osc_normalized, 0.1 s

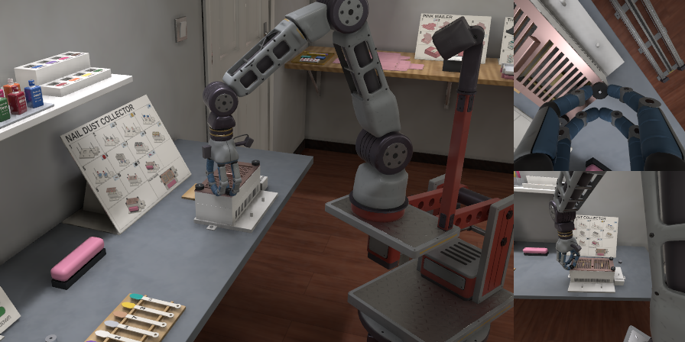R 774 -149 897, 0 0 -100, 11 99 0, 18, tips 18 -16 146, 18 18 146, -18 5 142, -18 -7 143. Base. Camera 1489 954 1530, -55 -73 -40, -80 60 0

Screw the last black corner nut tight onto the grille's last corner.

[-0.011, -0.017, -0.001, -0.002, -0.001, -0.339, 0.94, 0.000, -0.013, 0.001, 0.000, 0.014, 0.007, 0.000, 0.014, 0.002, 0.000, -0.021, 0.002, 0.000, 0.000, 0.000]
